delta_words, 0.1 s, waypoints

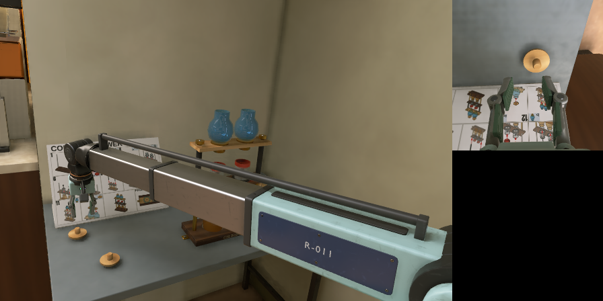R -432 575 964, -8 99 15, -87 0 -49, 45. Camera 1433, 3 32 95, 100 -9 0

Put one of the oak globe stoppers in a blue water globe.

R left 19 down 22 near 5 tipaway 0
